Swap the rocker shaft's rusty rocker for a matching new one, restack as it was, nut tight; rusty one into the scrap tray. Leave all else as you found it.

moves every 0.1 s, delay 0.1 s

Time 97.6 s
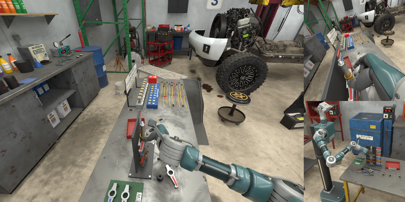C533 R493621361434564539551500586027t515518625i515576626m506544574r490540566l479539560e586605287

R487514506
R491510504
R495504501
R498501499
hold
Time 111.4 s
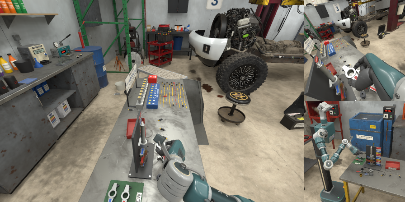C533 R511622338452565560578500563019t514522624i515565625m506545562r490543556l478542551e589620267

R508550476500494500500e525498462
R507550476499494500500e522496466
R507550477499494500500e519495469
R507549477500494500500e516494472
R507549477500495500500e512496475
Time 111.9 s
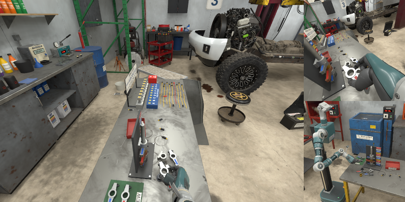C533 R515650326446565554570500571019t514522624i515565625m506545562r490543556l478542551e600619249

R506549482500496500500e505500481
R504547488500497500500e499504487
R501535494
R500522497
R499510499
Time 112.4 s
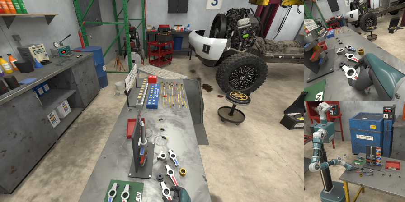C533 R517673320442564551566500575019t514522624i515565625m506545562r490543556l478542551e599621243

hold
hold
R500501499500500499500t503526493i504476491
Rt501509499i501491498
Rt499500500i500501500
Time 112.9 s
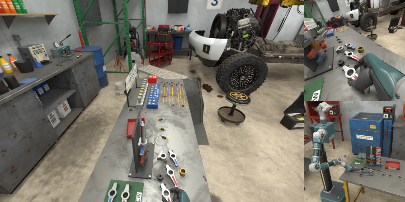C533 R517674320443564551566500575020t516520625i515566625m506545562r490543556l478542551e599622243

Rt499499500
Rt499499500i500502500
Rt500499500i500502500
Rt500496499i500507500m500499502r500499501l500499501
Ri500507500m500499506r500499502l500499504
Rt499498500r500498506l500499503
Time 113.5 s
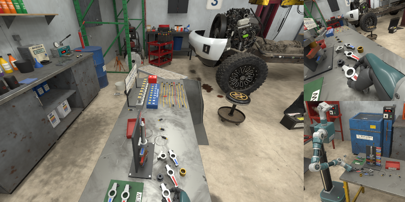C533 R517675320443565551566500575028t515516624i515573625m506544565r490542557l478541553e599622243

Rt500502500m500500506r500499504l501499505
R499498500m500500506r500499507l501499505
R499491500r500499505l501499505
R499482500m500500503r500499503
R497470504500498500500r500500502e509488508
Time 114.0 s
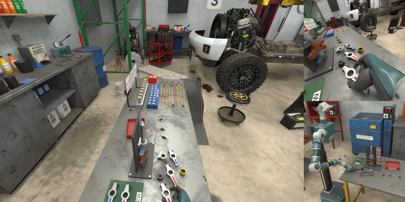C533 R517671320443565551566500575027t515518624i515575625m506544573r490540565l479539560e600621243

R496461511500495500500m500500501r500500501e512483515
R493461524500490500500e512480522
R490465535500486500500e510479528
R488467541500483500500e507477532
R488468542500483500500e506474534
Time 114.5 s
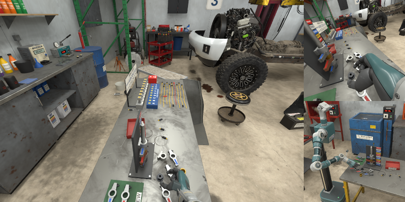C533 R513652333434565538550500586027t515518624i515575625m506544574r490540566l479539560e604611256

R487468542500483500500e503473535
R487468542500483500500e501471536
R487469541500482500500e499468537
R487469540500483500500e495465538
R481473535500486500500e489470537
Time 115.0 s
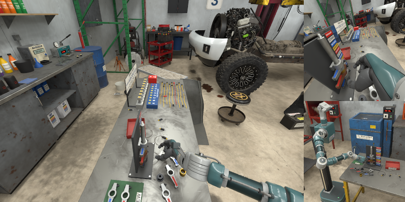C533 R505634357425565514518500598027t515518624i515575625m506544574r490540566l479539560e604595275

R476480528500489500500e484476535
R476489516500494500500
R481495507500498500500
R489500500
R496500499
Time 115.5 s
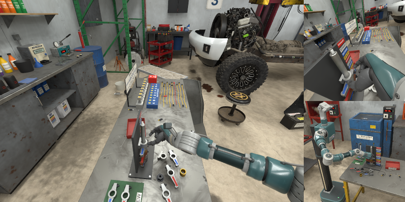C533 R496630363424565507510500600027t515518624i515575625m506544574r490540566l479539560e597590286

hold
hold
hold
R494504499t500496500i500504500
R490508499
R485513500
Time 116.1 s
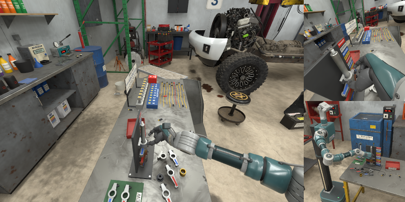C533 R495632363424564507510500600029t515516624i515577625m506544574r490540566l479539560e595592287

R483517500
R484515499
R489510499
R494505499
hold
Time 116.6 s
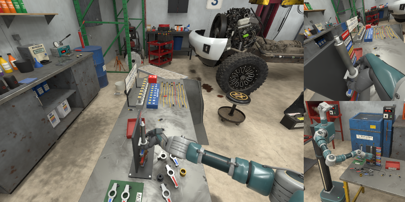C533 R488639364424564507510500600032t515514624i515579625m506544574r490540566l479539560e590598288

hold
hold
Rt500506500i500495500
hold
Ri500495500
Rt500504500i500495500
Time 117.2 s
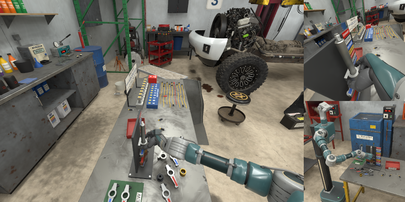C533 R488639364424564507510500600025t515519624i515575625m506544574r490540566l479539560e590598288

Ri500495500
Rt500503500i500495500
Rt500503500i500499500
Ri501496499
Rt500509499i501489498m500500498r500500497l500500498
Rt500510498i501487497m500500497
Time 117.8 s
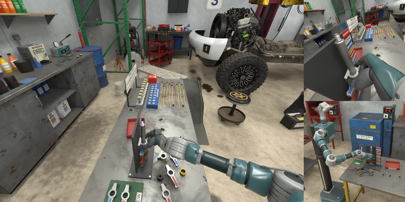C533 R488639364424564508510500600021t515522624i515571625m506544574r490540566l479539560e590598288

Rt500511498i501487497m500500497r500500497l501500497
Ri502487497m500500497r500500497l501501497
R499496499t501512497m500500497r500500497
R499489499i502486497m500500497r500500497l500500498
R498478499m500500497r500500497l500500498e504486505
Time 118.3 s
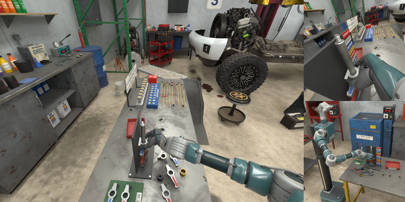C533 R488637364424565507510500599019t515523624i515570625m506544568r490540561l479540555e590597289

R498466499m500500497l500500498e506478507
R499455499t502513498m500500497r500501497l500501498
R499448498t502516497i502484496m500500497l500501498
R498445498t502514497i501486496l500501498
R498444499t502515497i502485496m500501498r499501499e505468507
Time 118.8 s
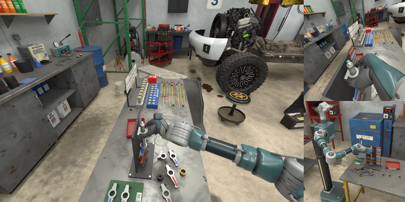C533 R488614364424565508510500599019t515523624i515569625m507544564r490541557l479541552e593584292

R501447499t502517496i502482495l500501499e506467505
R506453498t502520495i503480495r499501499
R516467499t502522493i503478493r500502499
R529484500t502525492i504476492
R539503500500501501500t502526492i504475491
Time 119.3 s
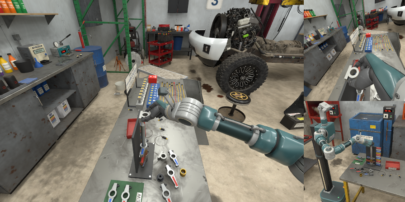C533 R495594364424565508510500599019t515523624i514569625m506545563r490543556l478542551e599572290

R543519499500503501500i504475492
R540531499501505500500e520509474
R534539499500507499500e516511477
R528544499500508500500e511516480
R526546499500508500500
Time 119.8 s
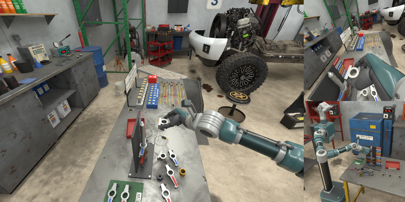C533 R515610365425564515520500598019t515523624i514569625m506545563r490543556l478542551e608577278

R527546499500508500500
R527546499500509500500
R527546499500509499500
R526546499500509499500
R526546499501509500500
